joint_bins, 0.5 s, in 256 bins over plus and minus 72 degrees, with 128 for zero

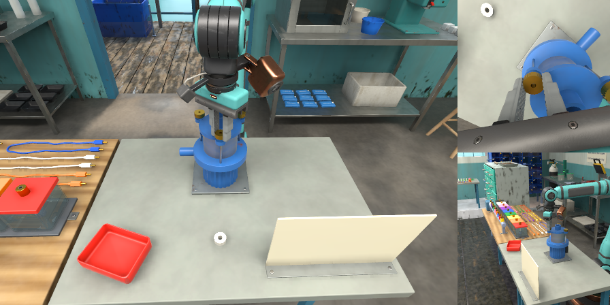R joints 8 -20 113 0 86 -148, 450 -51 220, 0 0 -100, -64 -77 0, 24. Camera 927 -59 582, -75 4 -66, 4 100 2

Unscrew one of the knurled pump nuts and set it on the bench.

128 128 128 128 128 191 81
